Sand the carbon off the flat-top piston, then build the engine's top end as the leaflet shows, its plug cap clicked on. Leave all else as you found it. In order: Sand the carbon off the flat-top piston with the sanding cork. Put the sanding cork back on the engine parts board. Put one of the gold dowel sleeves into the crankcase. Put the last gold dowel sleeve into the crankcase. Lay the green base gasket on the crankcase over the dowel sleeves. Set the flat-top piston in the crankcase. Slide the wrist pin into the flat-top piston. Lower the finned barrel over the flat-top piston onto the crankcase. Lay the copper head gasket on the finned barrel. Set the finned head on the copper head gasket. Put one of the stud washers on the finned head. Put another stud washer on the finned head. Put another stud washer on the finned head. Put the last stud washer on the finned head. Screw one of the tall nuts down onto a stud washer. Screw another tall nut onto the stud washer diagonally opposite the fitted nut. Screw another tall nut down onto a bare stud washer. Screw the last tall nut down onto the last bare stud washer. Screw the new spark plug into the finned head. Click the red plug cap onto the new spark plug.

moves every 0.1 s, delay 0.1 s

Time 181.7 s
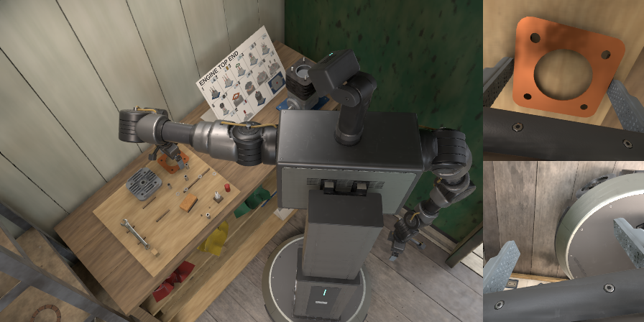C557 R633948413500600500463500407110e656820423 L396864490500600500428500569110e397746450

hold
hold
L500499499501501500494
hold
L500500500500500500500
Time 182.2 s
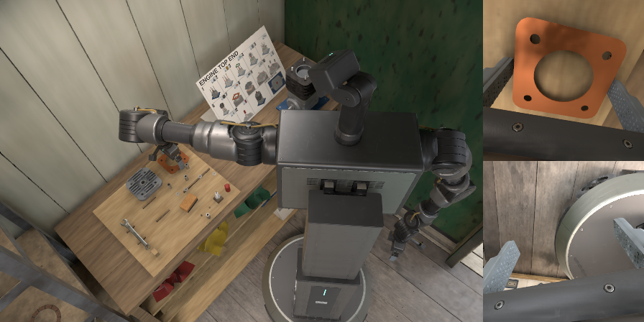C557 R633948413500600500463500407110e656820423 L396864490500600501429500570107e397746450

hold
L501494501
L501485500
L503471501
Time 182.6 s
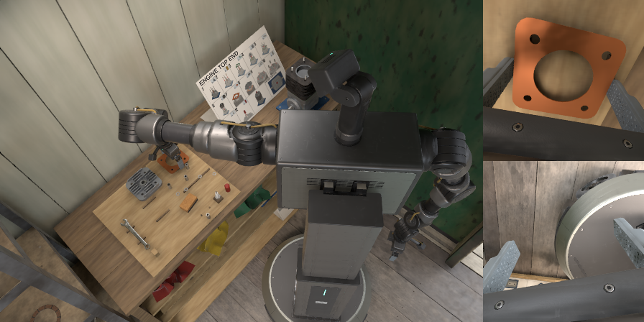C557 R633948413500600500463500407110e656820423 L397861490500600500428500570107e397745448

L507456504
L515448508
L523446513
L530448518
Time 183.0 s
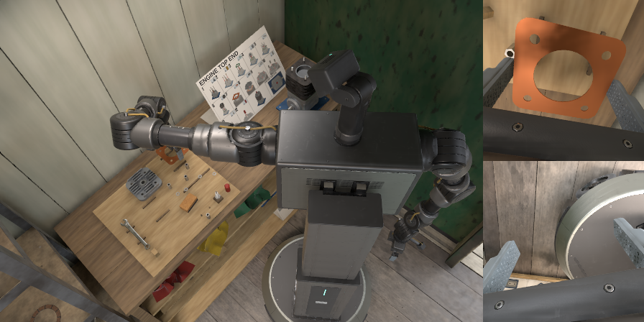C557 R633948413500600500463500407110e656820423 L400845492500600501428499570107e395741442

L535452521
L540456523499501500500
L543459523
L546463524
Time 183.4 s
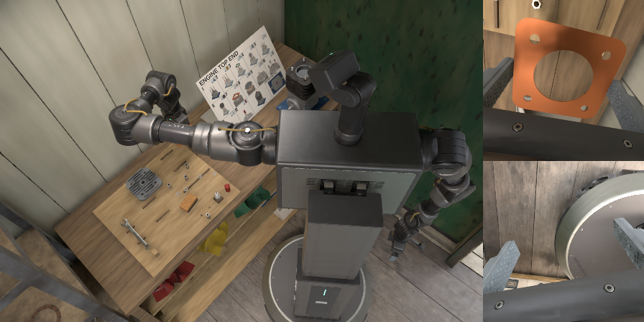C557 R633948413500600500463500407110e656820423 L416824502500600500429499570107e396737448

Re501500500 L549466525e516483538
L549470525e519474540
L550470525500501500500e524464541
L552473524e530460542
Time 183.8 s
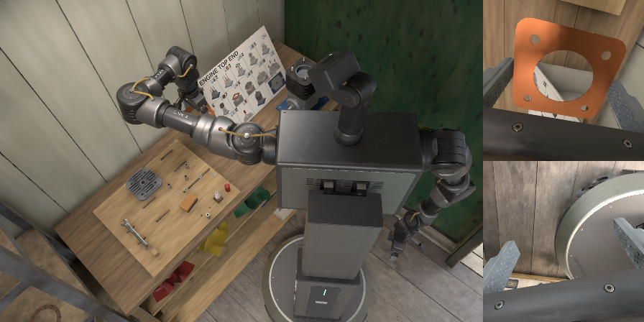C557 R633948413500600500463500407110e657820423 L436811513500600500429499571107e404728465

L552474524e533464540
R500500500 L554476525e536470539
L554479525e540471537
L555481524e543474535
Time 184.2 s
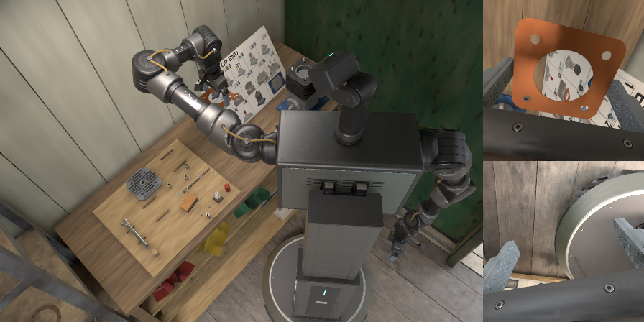C557 R633948413500600500464500407110e657820423 L457801524499600500429499571107e418714482

L555483523e544480532
L556484523500501499500e545485530
L556486523e547488528
L558488523e551490527
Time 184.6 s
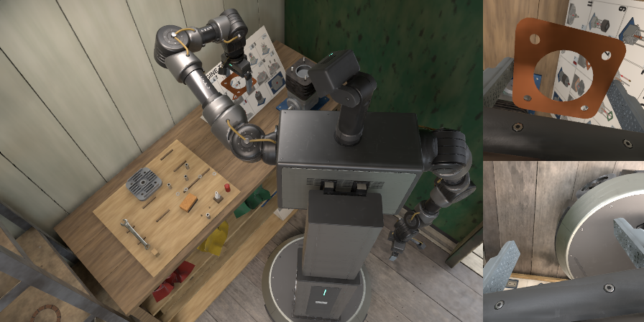C557 R633948413500600500464500407110e657820423 L480794535500600500430500571107e437707495

L558491522
L558492521
L558494521e558493517
L558497520501501500500e562491513
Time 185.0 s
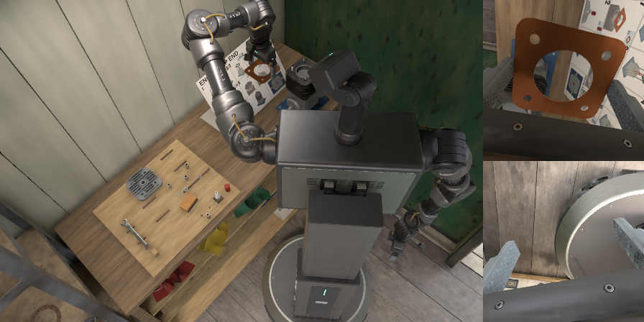C557 R633948413500600500463500407110e657820423 L503791544500600500430500571107e459704505

L559499520e563497511
L558504518e562507510
L559510518e564515508
L552517516e559517504
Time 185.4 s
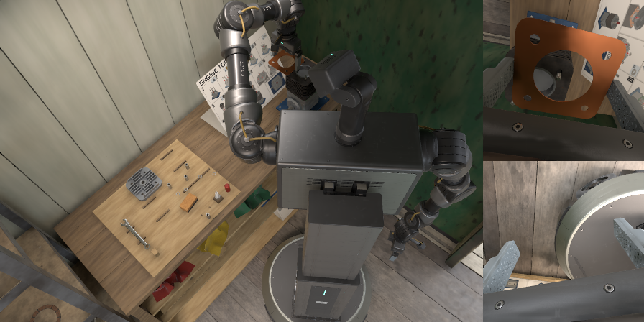C557 R633948413500600500463500407110e657820423 L527793553500600500431500572107e485706511

L543523512e549523503
L529524508e534526503
L515522504e518523503
L504515501e506513502
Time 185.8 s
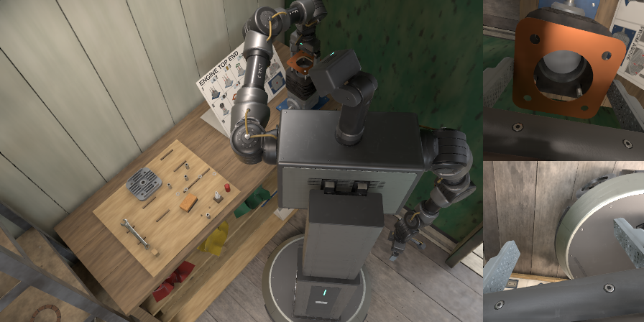C557 R633949413500600500463500407110e657820423 L541802557499600500430499572107e501715512

L500507500e501505501
hold
hold
hold
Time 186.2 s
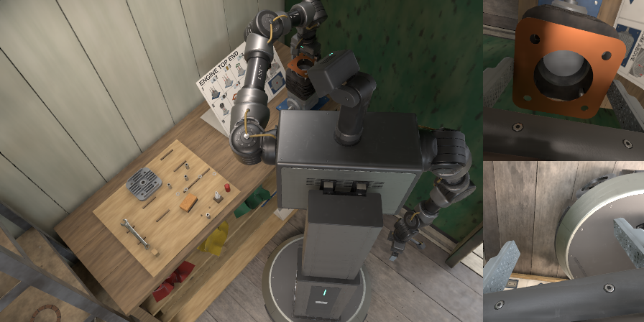C557 R633948413500600500463500407110e657820423 L541804557500600501431499572107e501717512

hold
hold
hold
L498499499
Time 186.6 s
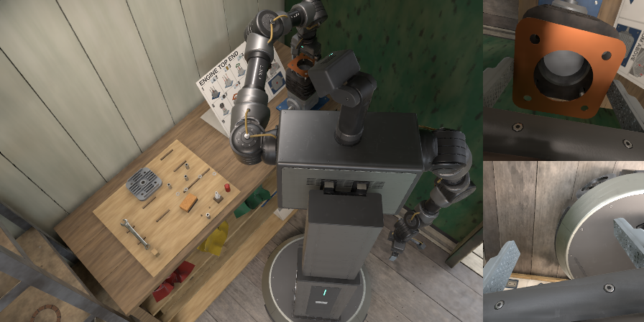C557 R633948413500600500463500407110e657820423 L541804558500600501431499572107e501717512

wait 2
L500500500
hold
L500501500
L500505500
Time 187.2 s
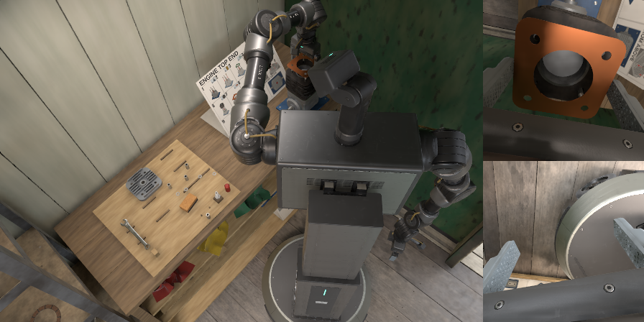C557 R633948413500600500463500407110e657820423 L540804557500600501430499572107e500716512

L500510500
L500512500
L500511501
L500510500
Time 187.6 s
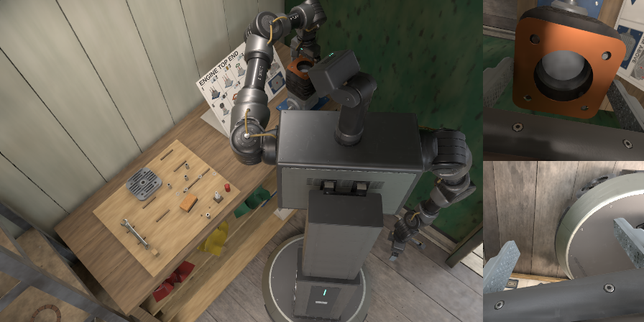C557 R633948413500600500463500407110e657820423 L540807557500600501430499572107e501719513

L500513500
L499513500
L499510500
hold
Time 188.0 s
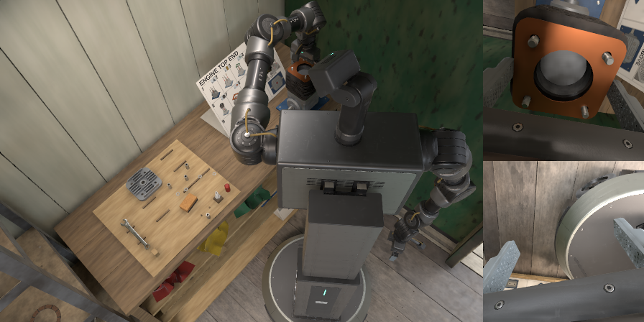C557 R633948413500600500463500407110e657820423 L540812558500600500431500572107e501722513

hold
hold
hold
L499500500500500500510
hold
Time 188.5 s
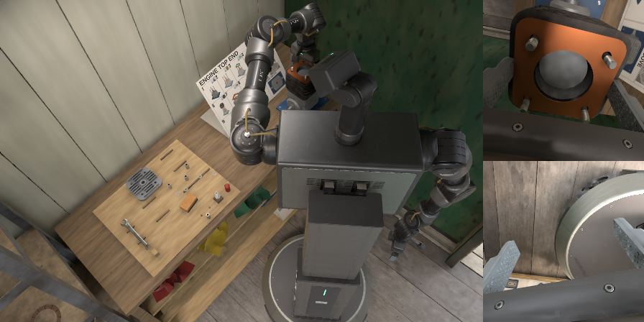C557 R633948413500600500463500407110e657820423 L540813558500600501431499572107e501723513

L499494500
L500485499
L495473498
L485465494e480470497
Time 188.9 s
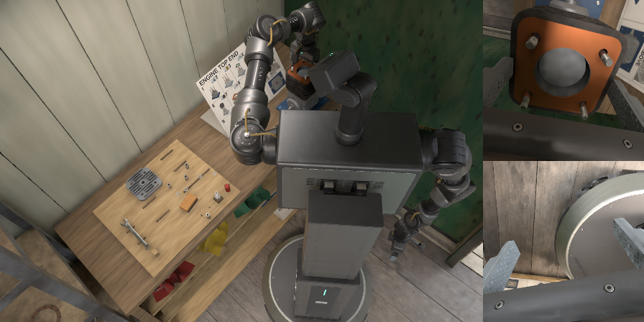C557 R633948413500600500463500407110e657820423 L540809558500600501431499572110e500719513

L469469490500501500500
L453485485499502500500
L444502483499502500500
L441512483499502500500
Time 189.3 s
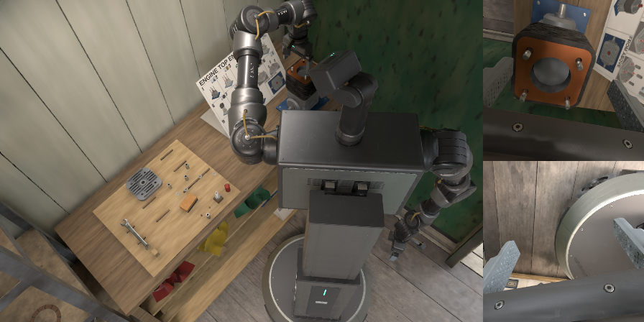C557 R633949413500600500463500407110e657820423 L529799553500600501432499573110e486711512

L446517483500502500500
L454519484500502500500e454506494
L466517487
L478515492499501500500
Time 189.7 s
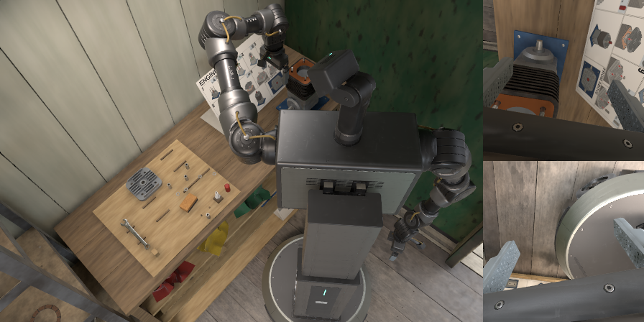C557 R633948413500600500463500407110e656820423 L506806545500600501434499575110e460713509

L488511497
L496506499
hold
hold
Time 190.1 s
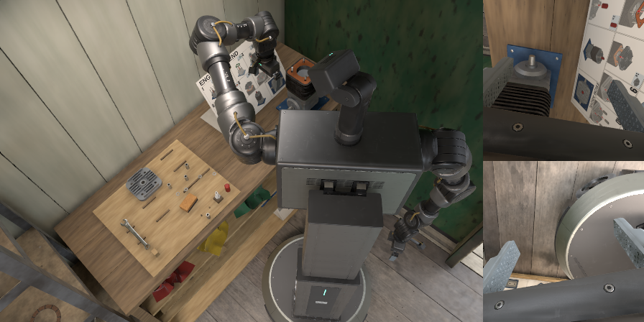C557 R633948413500600500463500407110e656820423 L501810543500600500434500576110e458715508

hold
hold
hold
B500500504
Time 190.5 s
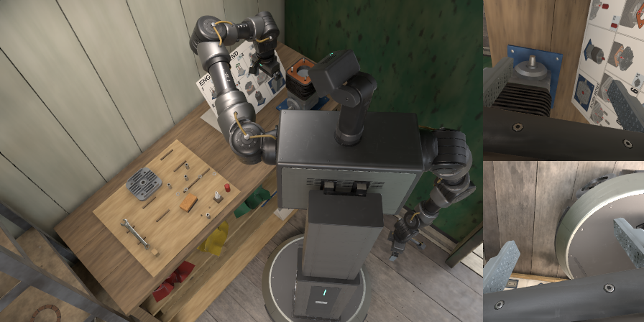C557 R633948413500600500463500407110e656820423 L501810543500600500434500576110e458715508

B500500518
L499500500 B500500537
L497500500 B500500553
R499499501 L496500499 B500500560
